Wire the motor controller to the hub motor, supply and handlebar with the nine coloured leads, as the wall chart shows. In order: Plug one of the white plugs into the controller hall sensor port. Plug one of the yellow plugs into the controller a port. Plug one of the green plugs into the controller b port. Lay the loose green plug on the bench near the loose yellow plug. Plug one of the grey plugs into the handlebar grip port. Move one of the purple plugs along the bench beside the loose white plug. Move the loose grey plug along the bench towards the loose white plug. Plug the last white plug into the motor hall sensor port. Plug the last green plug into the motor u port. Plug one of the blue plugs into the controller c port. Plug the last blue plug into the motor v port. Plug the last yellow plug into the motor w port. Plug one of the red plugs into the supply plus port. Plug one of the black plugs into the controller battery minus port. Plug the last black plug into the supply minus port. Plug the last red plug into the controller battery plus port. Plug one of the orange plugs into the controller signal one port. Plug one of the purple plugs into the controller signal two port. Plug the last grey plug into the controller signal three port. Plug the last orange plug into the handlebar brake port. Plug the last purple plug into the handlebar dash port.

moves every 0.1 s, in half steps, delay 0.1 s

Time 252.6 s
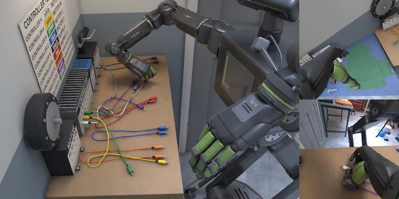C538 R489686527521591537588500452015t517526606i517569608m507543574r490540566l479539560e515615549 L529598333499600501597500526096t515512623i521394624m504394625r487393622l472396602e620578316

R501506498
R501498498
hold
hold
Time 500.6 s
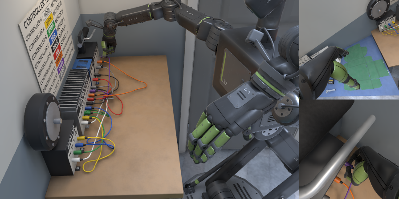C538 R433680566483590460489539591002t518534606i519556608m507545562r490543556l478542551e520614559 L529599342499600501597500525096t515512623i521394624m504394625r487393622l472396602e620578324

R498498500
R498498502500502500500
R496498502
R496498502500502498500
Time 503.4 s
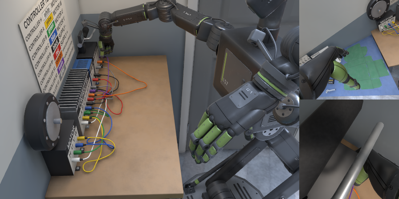C538 R430680566483591461498539592002t513534606i519556608m507545562r490543556l478542551e513613554 L530598341499600501597501525096t515512623i521394624m504394625r487393622l472396602e620578324

R479498496
R479498496500502498500
R481498496
Rt507519490
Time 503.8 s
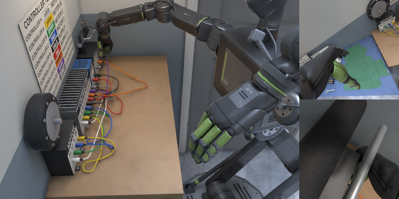C538 R428680566484591462501539592001t512534606i519556608m507545562r490543556l478542551e511613552 L529598342499600501597501525096t515512623i521394624m504394625r487393622l472396602e620578324

R492498499498496504500t507521487i504481485
R496500500498492504500
R502500502500490504500
R506500501500490504500
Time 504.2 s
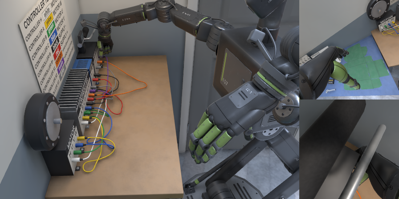C538 R429680566483591461496539592001t514534606i519556608m507545562r490543556l478542551e513613555 L529598341499600501597501526096t515512623i521394624m504394625r487393622l472396602e620578325

hold
hold
Rt504518489i504482487
R502496500t502509496i502491495
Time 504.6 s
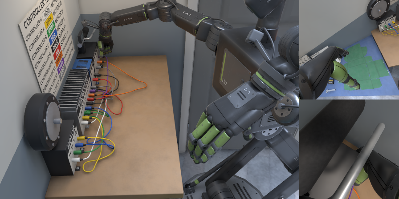C538 R429680566483590461493539592001t515534606i519556608m507545562r490543556l478542551e515613556 L529599341499600501597500526096t515512623i521394624m504394625r487393622l472396602e620578325

R511482507t500499500i501500500
R526464513t500497500i500502500
R552446514502498504500t499496499i499504499
R575438503505496507500t499491499i497512499m500499504r500498502l500499501
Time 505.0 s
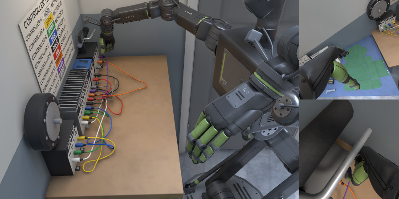C538 R434674568483591461493538592005t516531606i519558608m507545562r490543556l478542551e522612561 L528599342500600501597500525096t515512623i521394624m504394625r487393622l472396602e620578324

R591448489511494511500t501494500m500499506r500499504l501498505
R598464476516492514500r500497505l500498503
R605472465519490520500m500500506r500499506l501498505
R612476460521488524500m500500506l500499504e623578519
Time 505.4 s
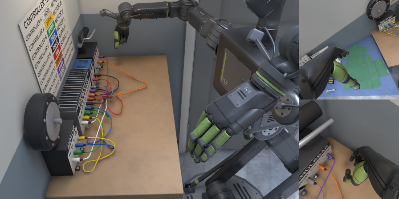C538 R455665564474592470484526595016t516525606i517568608m507544569r490540562l478540555e546623570 L529598342499600501597500525096t515512623i521394624m504394625r487393622l472396602e620578325

R612478460521488522500m499499505r500501503e620580506
R604482461517490520500r500500502l500500502
R583486468512492515500m500500501r500500502l501500502
R562490476507494507500
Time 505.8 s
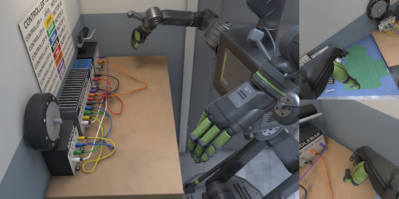C538 R476661557462590480475511596015t517525606i517569608m506543574r490540565l479539559e569636570 L529598342499600501597501525096t515512623i521394624m504394625r487393622l472396602e620578324

R537494486504496503500
hold
hold
R498500498
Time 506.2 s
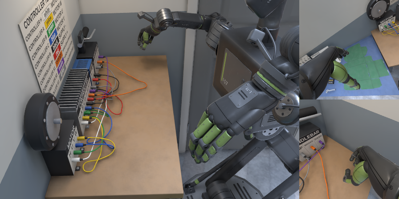C538 R481661556460590481473508596016t517525606i517569608m506544574r490540566l479539560e574638569 L529598342499600501597501525096t515512623i521394624m504394625r487393622l472396602e620578324

Re498506498
hold
hold
hold
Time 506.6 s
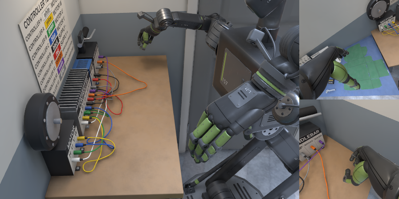C538 R481661556461590481473508596016t517525606i517569608m506544574r490540566l479539560e574639569 L529598342499600501597501525096t515512623i521394624m504394625r487393622l472396602e620578324

hold
hold
hold
hold
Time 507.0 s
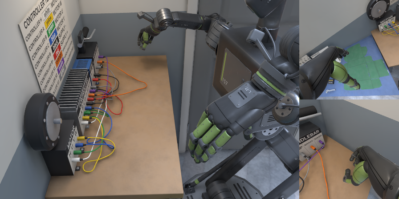C538 R481661556461590481473508596016t517525606i517569608m506544574r490540566l479539560e574639569 L529598342499600501597501525096t515512623i521394624m504394625r487393622l472396602e620578324

hold
hold
hold
hold
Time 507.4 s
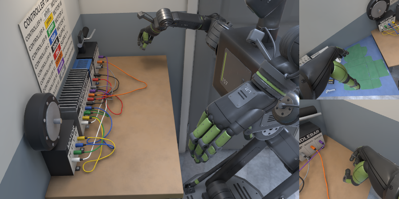C538 R481661556461590481473508596016t517525606i517569608m506544574r490540566l479539560e574639569 L529598342499600501597501525096t515512623i521394624m504394625r487393622l472396602e620578324

done
